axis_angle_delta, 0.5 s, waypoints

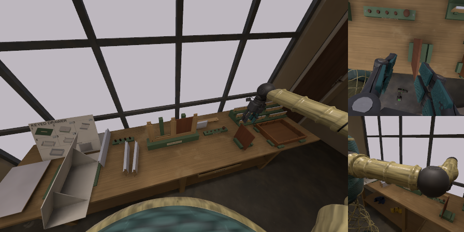R 705 -589 1108, 0 3 -100, -4 -100 -3, 47. Base. Head -5 41. Camera 134 -8 1673, 75 -6 -66, -8 -100 0

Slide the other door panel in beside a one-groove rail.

position: -0.5 -4.4 -2.0; rotation: 0.02 -0.01 1.00 11.7; gripper: 5.0
base: 0.0 0.0 0.0
head: -0.2 0.0
